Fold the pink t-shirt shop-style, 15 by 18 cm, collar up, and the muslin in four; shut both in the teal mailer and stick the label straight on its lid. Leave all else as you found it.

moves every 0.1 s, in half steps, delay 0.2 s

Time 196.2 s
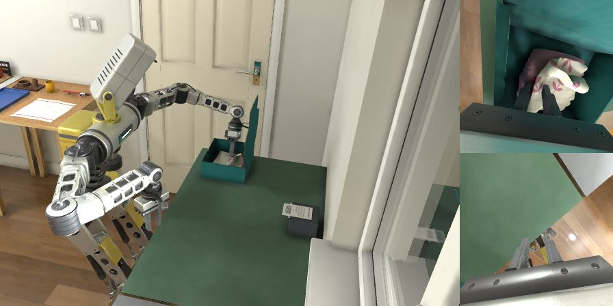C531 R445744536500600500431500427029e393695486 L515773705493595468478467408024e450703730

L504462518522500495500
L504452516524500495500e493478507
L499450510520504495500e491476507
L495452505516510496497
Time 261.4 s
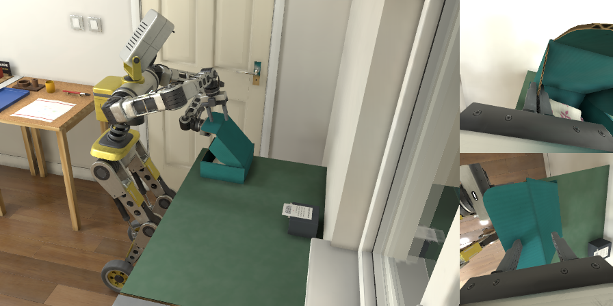C531 R498721695525597494594474478060e454667632 L510745720597503477477501403002e479715795

R502518500
hold
R502506500
hold
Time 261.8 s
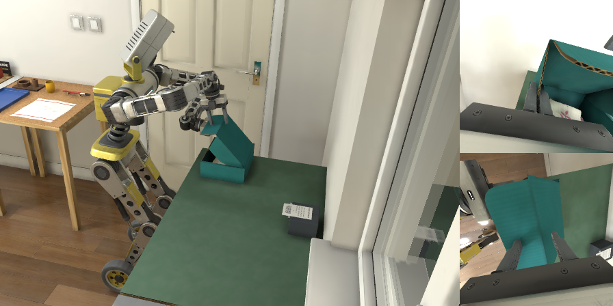C531 R498724695525597494594474478060e455668632 L510745720597503477477501403002e479715795

hold
R500510500
R498518500
R500520500
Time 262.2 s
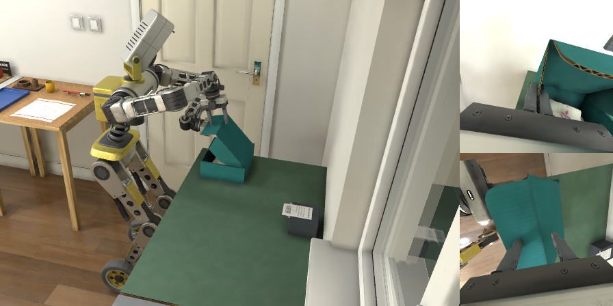C531 R498724695525597494594474478060e455668632 L510745720597503477477500403002e479715795

R504518499500500500497
R506518499
R506518497500500500497
R506518497
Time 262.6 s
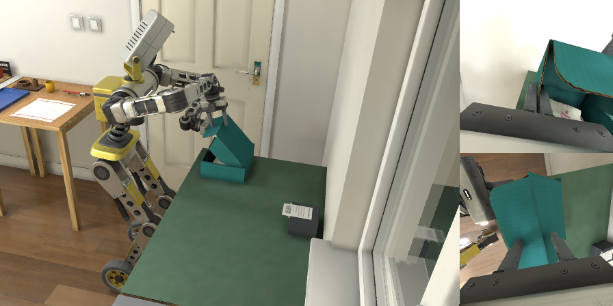C531 R499727695525597495594474478057e455670632 L510745720597503477477501403003e479715795

R506516497500500500496
R506516499
R508516497
R508518497
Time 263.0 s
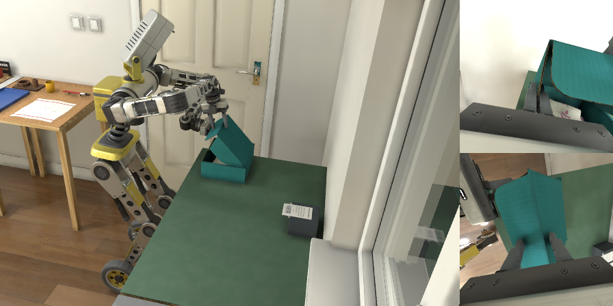C531 R499729695525597495594474478050e456671632 L510745720597504477477501403003e479715795

R510518497
hold
hold
hold
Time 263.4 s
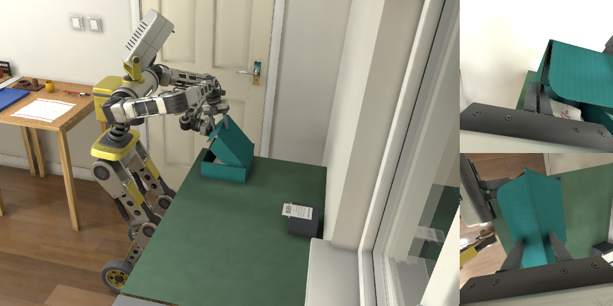C531 R501730694526596495594473478050e456672632 L510745720597504477477501403003e479715795

hold
hold
L500498500500500500510
L500498500500500500507
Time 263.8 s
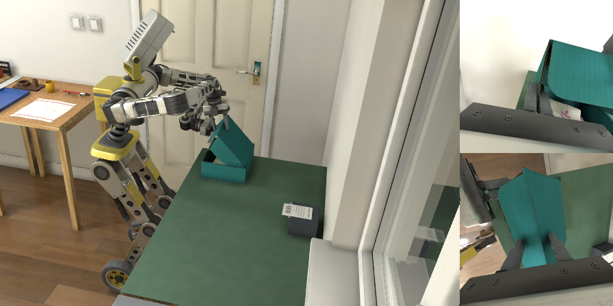C531 R501731694526596495594474478050e456672632 L510745720597504477477501403002e479715795

L500500502
hold
hold
hold
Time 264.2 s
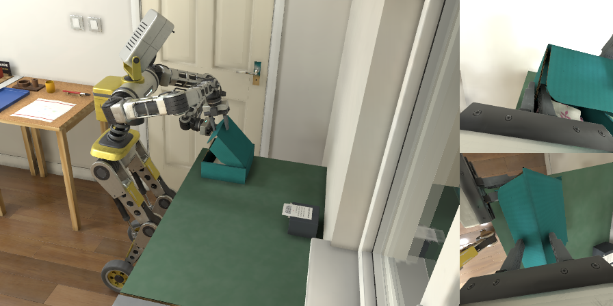C531 R501731694525597495594474478050e456672632 L510745720597503477477501403009e479715795

L498502502
L492502503
L484504504e493514509
L477502507e486524514
L471500508e482530516
L467500508e480532519
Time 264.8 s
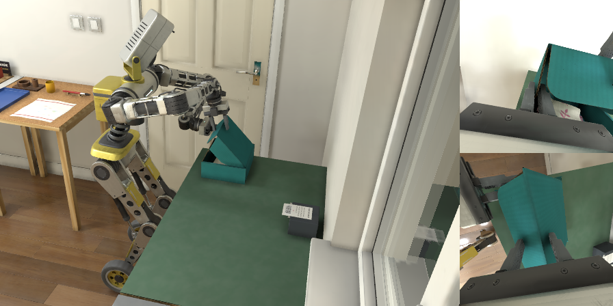C531 R501731694525597495594474478050e456672632 L508745721597504477477501403009e479716796

L468498514e477530523
L475496522e476520529
L483496526
L492496531
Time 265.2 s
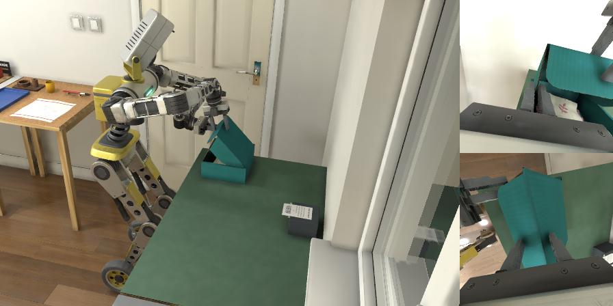C531 R501731694525597495594474478050e456672632 L502745723597504477477501403009e474723800

L498496534
L502498530
L503498522
L502500512
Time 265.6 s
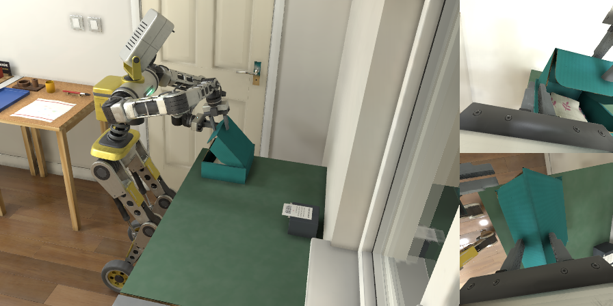C531 R501731694525597495594474478050e456672632 L499744730597504477477501403009e470722807

L501500504
hold
hold
R502504498497500492500
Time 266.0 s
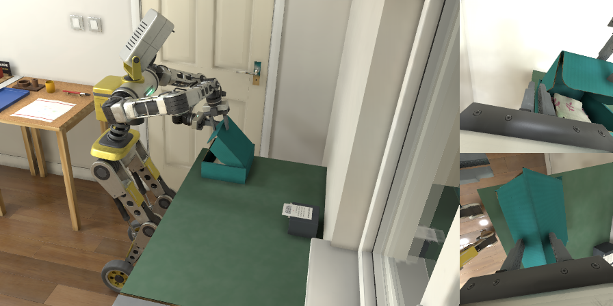C531 R501731694525597495594474478050e456672632 L499744733597504477477501403009e468720811

R502506498496500486497
R504508497496500482497
R504510497495500480497
R500512500495500480497e496488503
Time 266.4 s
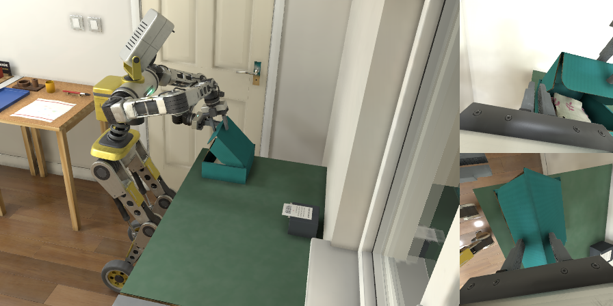C531 R501732694531595493592468478048e456672632 L499744733597504477477501403009e468720811

R498512500495500480500
R496514501495500480500
R492518501495500480500
R490522503496500482500
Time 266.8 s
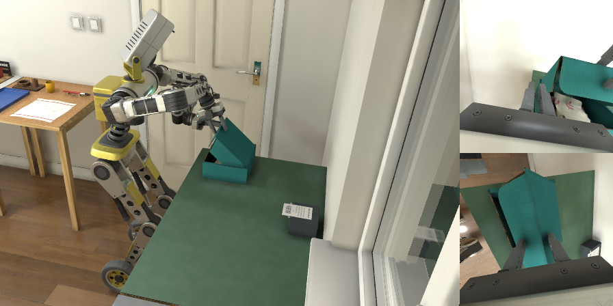C531 R500734694544589490587455480045e455670632 L499744733597504477477501403009e468721811

R488524504496500484500
R488524504496500484500
R488522502496500484500
R490522501496500484500
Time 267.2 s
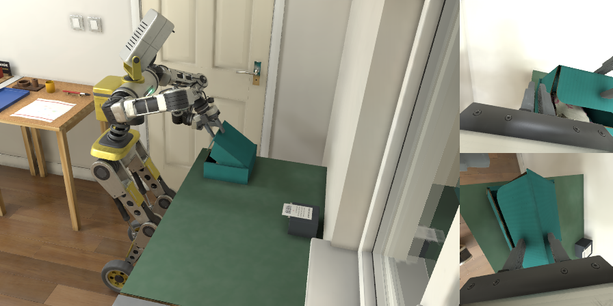C531 R498739695555582488580443481045e456670634 L499744733597504477477501403009e468721811

R492520501496500486500
R494516501499500490500
R496512501499500492500
hold
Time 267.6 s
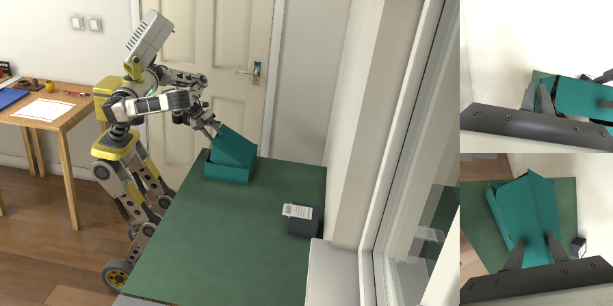C531 R496743695564576485574435483045e458672637 L499744733597504477477501403009e468721811

R500504500
hold
hold
L509498507503502504500
L518494516507502509500
